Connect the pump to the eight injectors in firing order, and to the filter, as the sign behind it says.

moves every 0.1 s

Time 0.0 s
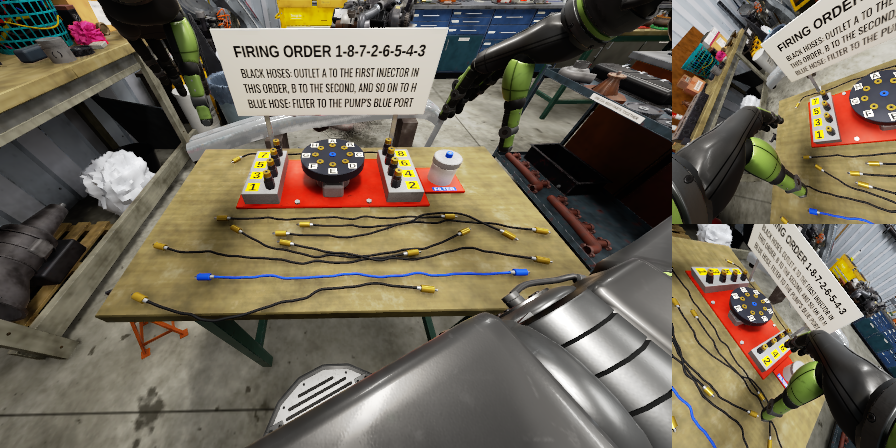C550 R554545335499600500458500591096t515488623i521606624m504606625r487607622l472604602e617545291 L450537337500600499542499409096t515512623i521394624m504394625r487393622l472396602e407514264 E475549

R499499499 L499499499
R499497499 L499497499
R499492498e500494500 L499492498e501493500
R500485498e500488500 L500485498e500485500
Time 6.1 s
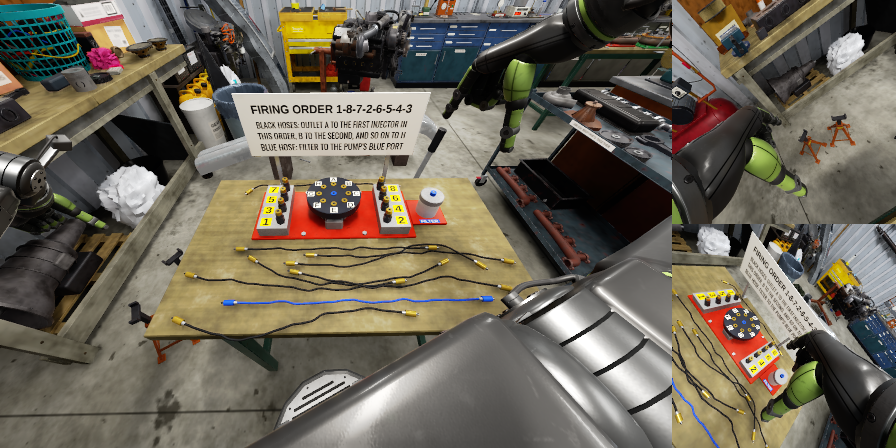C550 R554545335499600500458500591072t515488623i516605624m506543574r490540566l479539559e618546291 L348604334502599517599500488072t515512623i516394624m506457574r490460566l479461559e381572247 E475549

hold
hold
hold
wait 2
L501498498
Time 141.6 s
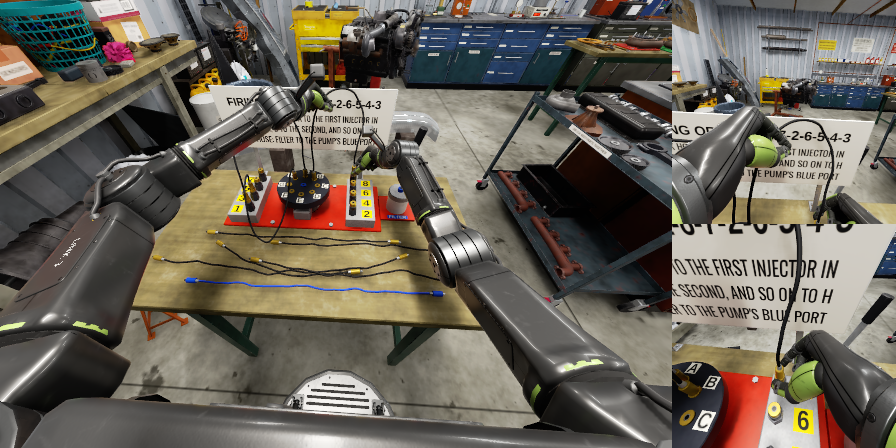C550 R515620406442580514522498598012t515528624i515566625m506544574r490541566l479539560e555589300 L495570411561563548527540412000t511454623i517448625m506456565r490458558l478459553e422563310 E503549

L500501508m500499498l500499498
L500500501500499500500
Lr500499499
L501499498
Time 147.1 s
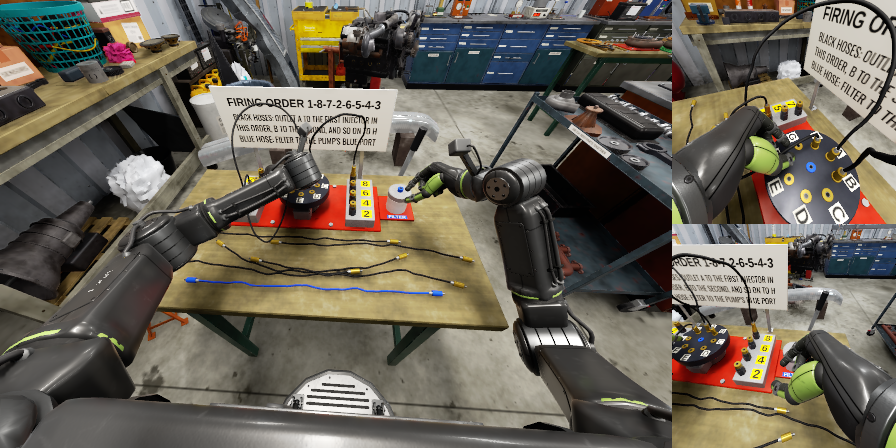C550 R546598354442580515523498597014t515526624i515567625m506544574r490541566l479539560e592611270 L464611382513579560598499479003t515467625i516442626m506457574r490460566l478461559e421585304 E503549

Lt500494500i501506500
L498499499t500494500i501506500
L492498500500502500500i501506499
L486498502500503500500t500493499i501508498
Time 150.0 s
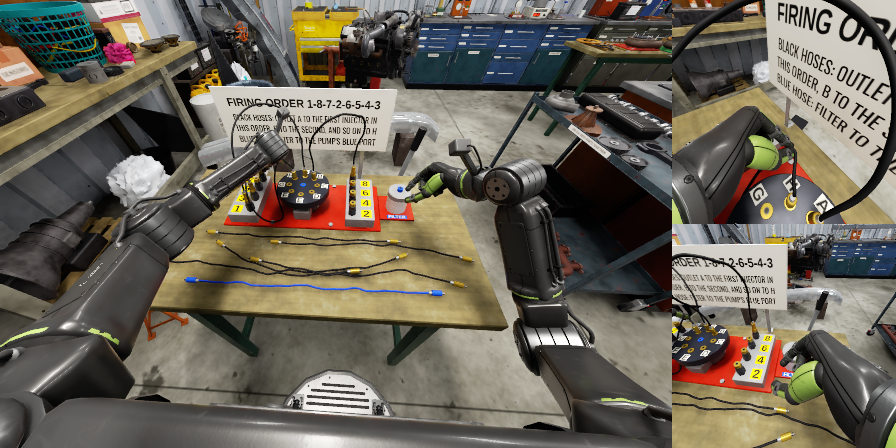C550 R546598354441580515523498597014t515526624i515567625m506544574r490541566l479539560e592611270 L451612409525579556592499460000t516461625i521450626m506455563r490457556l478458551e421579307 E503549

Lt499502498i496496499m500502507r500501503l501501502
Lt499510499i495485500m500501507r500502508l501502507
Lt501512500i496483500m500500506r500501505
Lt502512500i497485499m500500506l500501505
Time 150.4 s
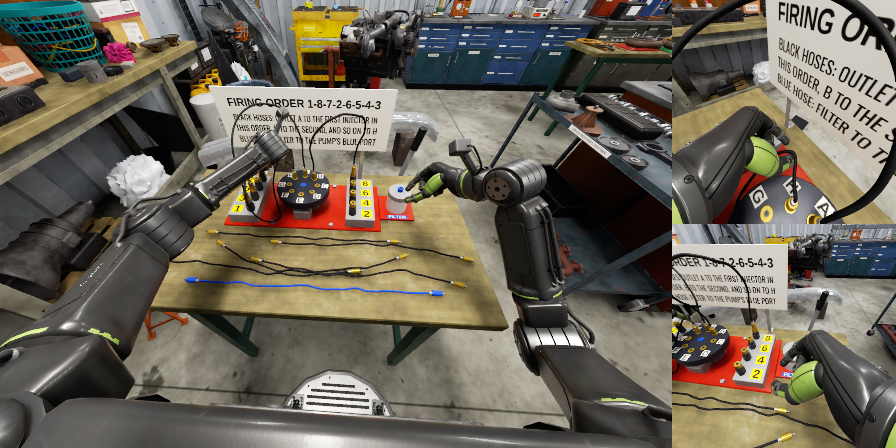C550 R546598354442580515523498597014t515526624i515567625m506544574r490541566l479539560e593611270 L450612409525579556592499460006t514469624i516439625m506456570r490459562l479460557e421579306 E503549

Lt502508500i499494500m500501504r500500502l500501503
Li500499500m500500502
Lt501503500i500501500m500500501r500500502
Li500502500r500500502
Lt500501500
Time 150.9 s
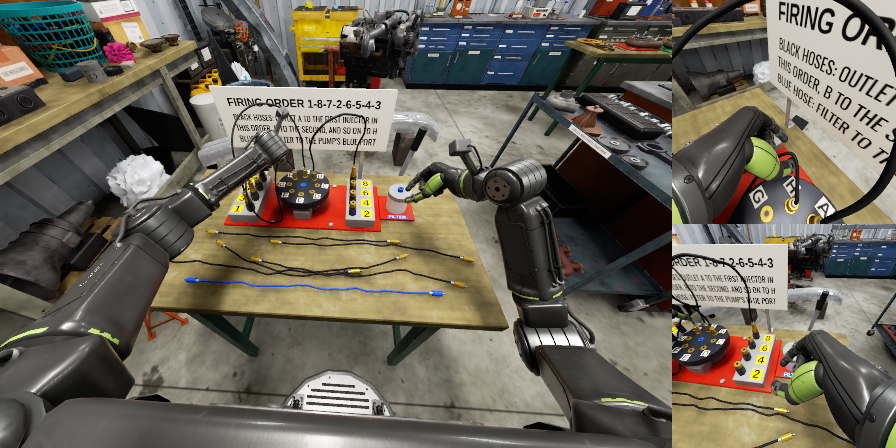C550 R546598354442580515523498597014t515526624i515567625m506544574r490541566l479539560e593611270 L450612409525579556592499461016t516476624i515433625m506457574r490460565l478461560e421579306 E503549

L500497498t500500501
L500495497t500499501
L500488495e496494500
L500482492t500498500e493491500
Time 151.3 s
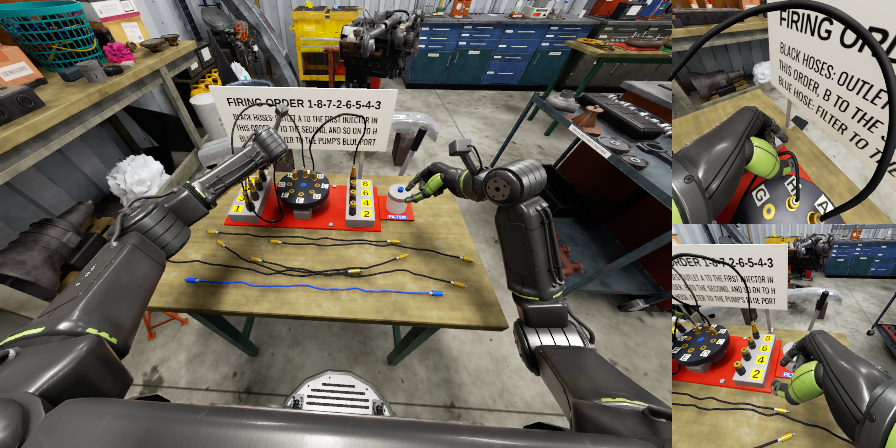C550 R546598354442580515523498597014t515526624i515567625m506544574r490541566l479539560e593611270 L451609408525579556592499460015t515475625i515434625m506457574r490460566l478461560e420578306 E503549

L499476487
L498472481t501497500
L496470471
L495470462t503496500
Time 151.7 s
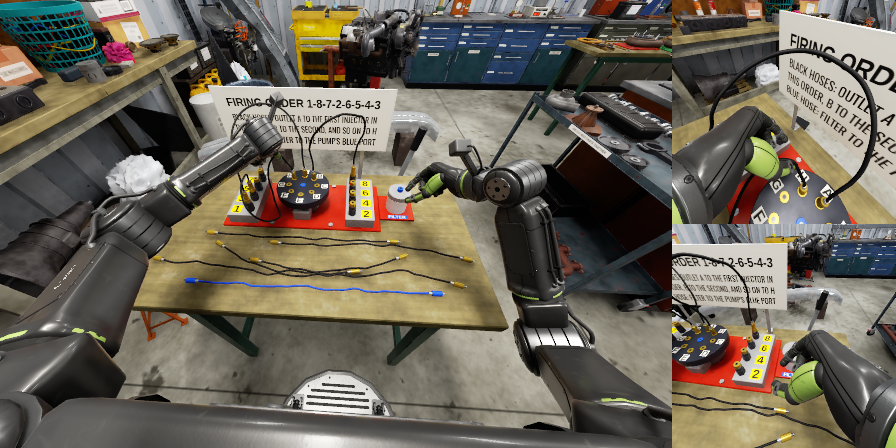C550 R546598353441580515523498597014t515526624i515567625m506544574r490541566l479539560e592611269 L450599398525579555592499460017t512477625i515434625m506457574r490460566l478461560e413576304 E503549

R499498498500500500500 L492473454t505494499e471496486
R499498497 L491480450t504493499e471498484
L492488449t501497499e473500483
L494495452t499500500e477502483
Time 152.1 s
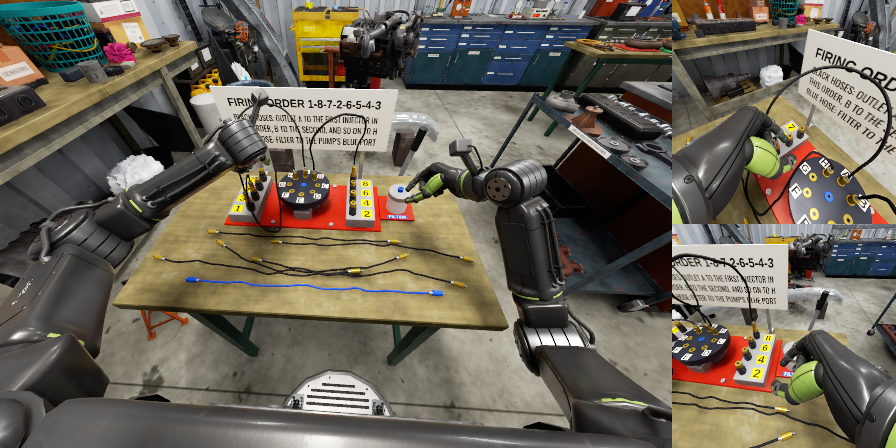C550 R546598354441580515523498597014t515526624i515567625m506544574r490541566l479539560e593611270 L447592378525579556592499461011t516471624i515434625m506457574r490460566l478461560e401575298 E503549

L495498459t499502500e481502485
L497499467
L498499480
L499498492
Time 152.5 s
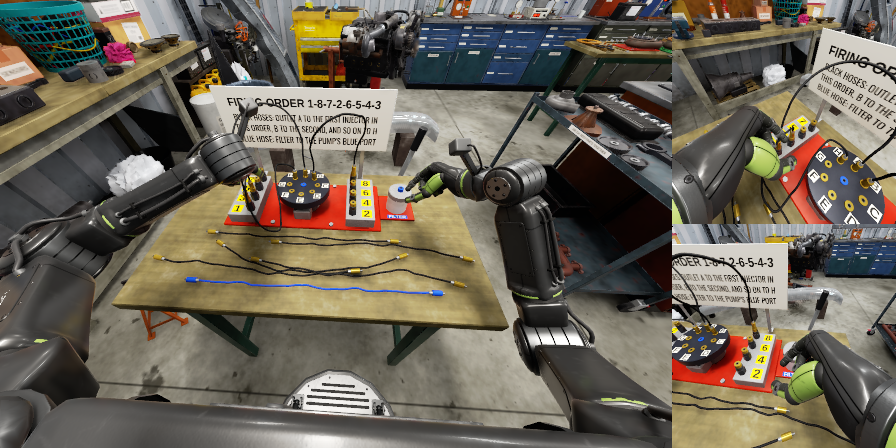C550 R546598354441580515523498597014t515526624i515567625m506544574r490541566l479539560e593611271 L446591366525579556592499461013t515473624i515434625m506457574r490460566l478461560e395576292 E503549

hold
hold
hold
hold
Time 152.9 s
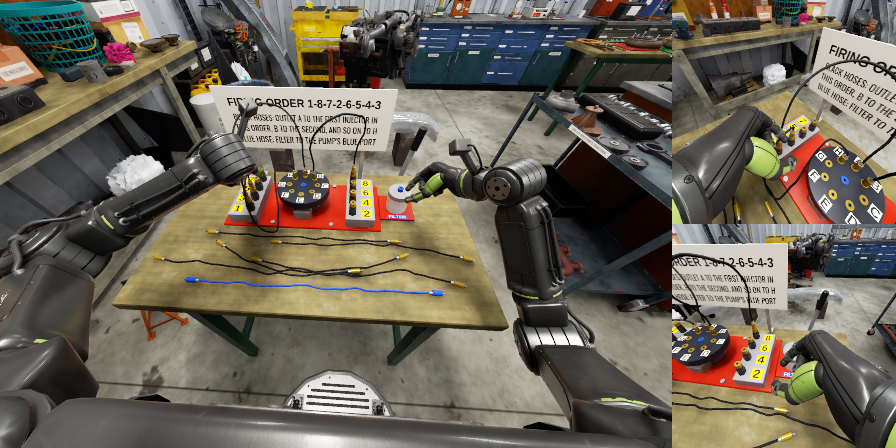C550 R546598354441580515523498597014t515526624i515567625m506544574r490541566l479539560e593611270 L446592366525579555592498461013t515473624i515434625m506457574r490460566l478461560e394576292 E503549

hold
hold
hold
hold
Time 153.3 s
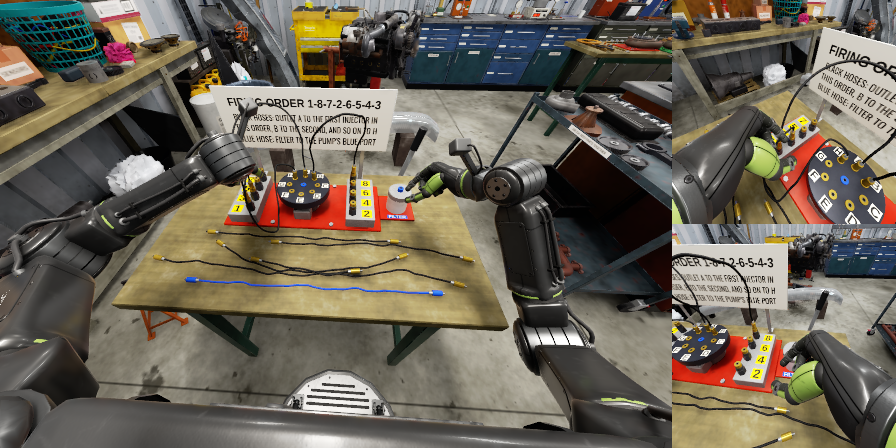C550 R546598354441580515523498597014t515526624i515567625m506544574r490541566l479539560e593611270 L446592366525579555592498461013t515473624i515434625m506457574r490460566l478461560e394576292 E503549

hold
hold
R503504497 L497504495499503501500t500501500i500499500
R506508495 L493509492497505502500
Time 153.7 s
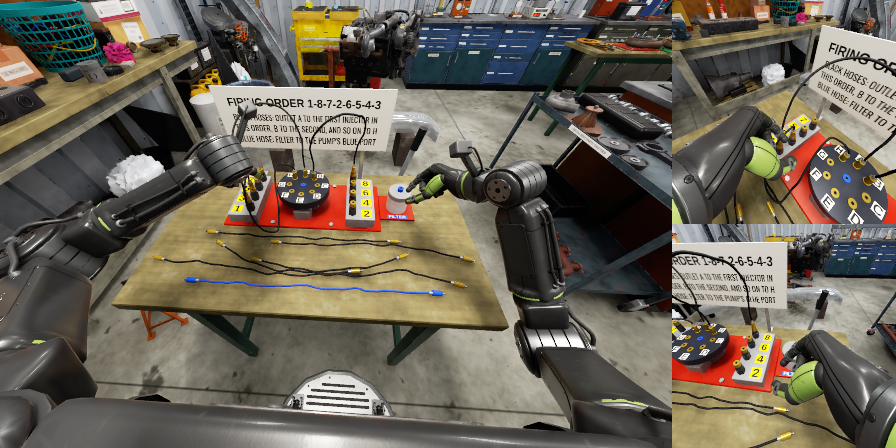C550 R547599353441580515523498597014t515526624i515567625m506544574r490541566l479539560e593611270 L445593365526580554591499458013t515473624i515433625m506457574r490460566l478461560e393576291 E503549

R509512493501499498500 L489513489496507503500
R511515493503498496500 L488514488495509503500
R514520492506496493500 L485517488494512504500
R517522490509494489500 L483518488494514505500
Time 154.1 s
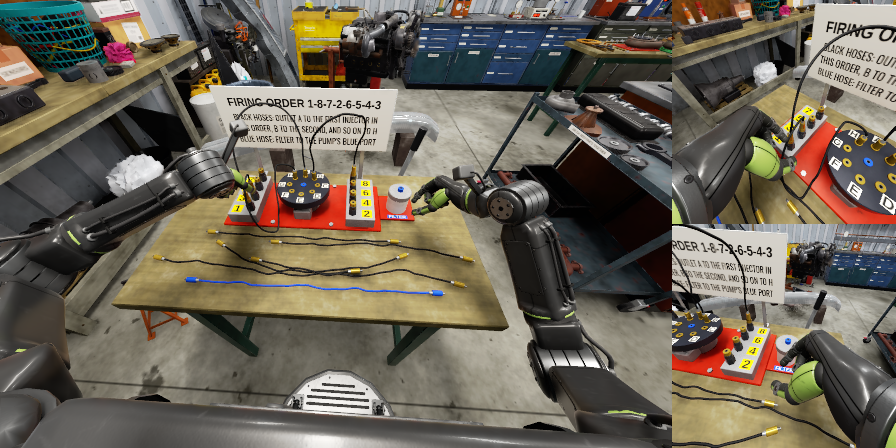C550 R552607351447583518518490598014t515526624i515567625m506544574r490541566l479539560e597614262 L439601360529586543583500445014t515474624i515433625m506457574r490460566l478461560e386576284 E503549

R518522489511494487500 L482518488493514507500
R518522489511494486500 L483518488493515508500
R518521489511495486500 L484517489494515508500
R517521489511496485500 L483516489495514508500
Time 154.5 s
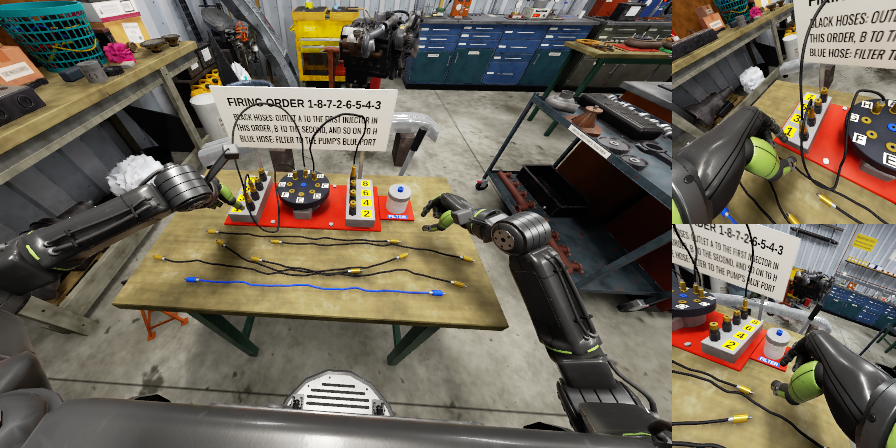C550 R560616347462588527507474596014t515526624i515567625m506544574r490541566l479539560e603615248 L433608356527592530571502430014t515474624i515433625m506457574r490460566l478461560e379573274 E503549

R516519490510497485500 L484515488495514510500
R515518490509499484500 L485515487495514511500
R513516490508500484500 L487514487496513512500
R511514490507501484500 L487514486496512513500
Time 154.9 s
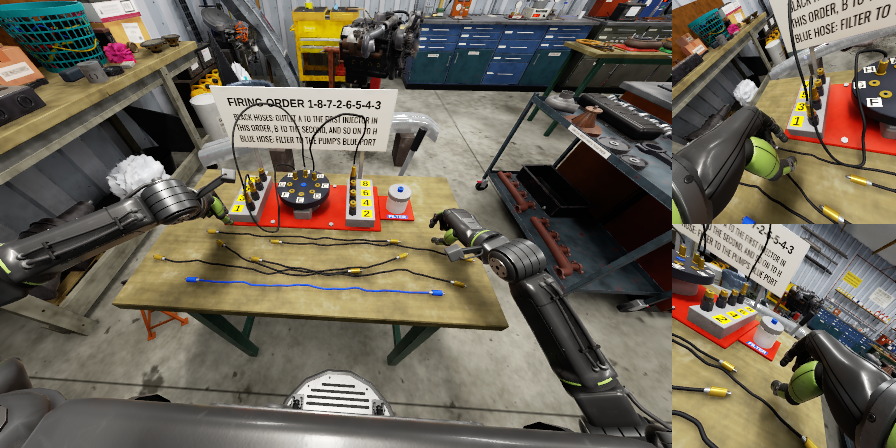C550 R568625343485591540495459591014t515526624i515567625m506544574r490541566l479539560e605615237 L425616349515597517552507415014t515474624i515433625m506457574r490460566l478461560e374570267 E503549

R510512490506502484500 L488513485496512514500
R509510491504503485500 L490512485496511515500
R508509492502504485500 L491511485496510516500e498496497
R507508493500505484500 L492511485496509516500
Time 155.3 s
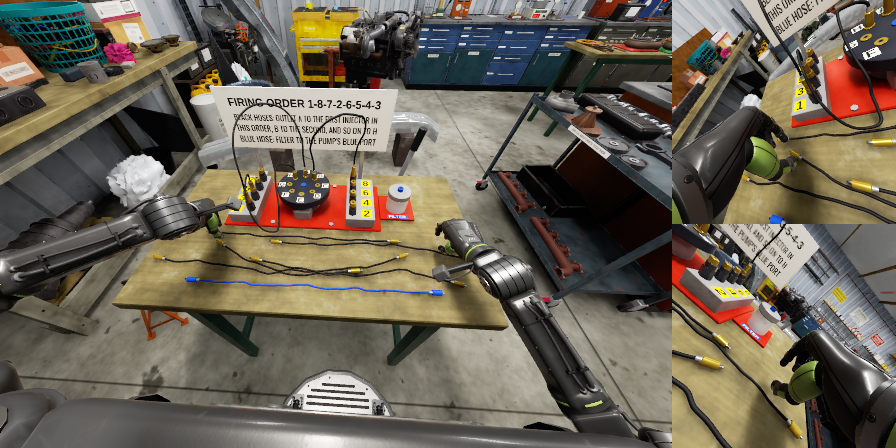C550 R573630340509589544489457590014t515526624i515567625m506544574r490541566l479539560e602618231 L419622343495599510535511407014t515474624i515433625m506457574r490460566l478461560e373569264 E503549

R505506493499505484500 L494510485496508516500
R504505493497506484500 L494511483496507517500
R503504494496507484500 L495510483496506517500
R502503495495506485500 L496510484496505517500
